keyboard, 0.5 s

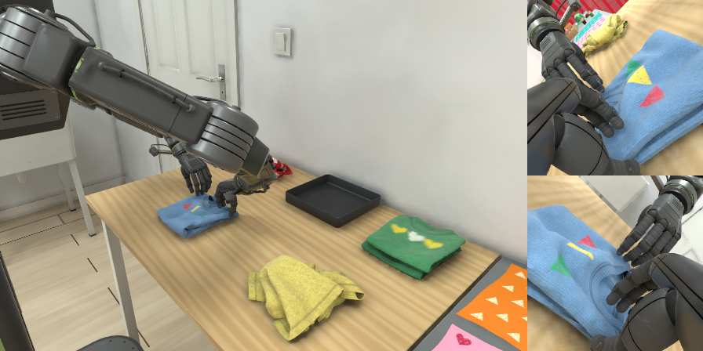R -106 511 893, -14 98 16, -63 -21 75, 32, tips 12 18 104, 17 62 106, 3 62 105, -11 63 102, -23 65 92. L -208 508 996, 13 98 -16, -62 21 76, 32, tips 12 -17 105, 18 -62 105, 3 -62 105, -11 -63 102, -23 -65 92. Base. Camera 1311, 0 42 91, 100 1 0

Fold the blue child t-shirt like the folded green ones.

R> a2 f12 w2 z2 L> d1 f11 s2 z2
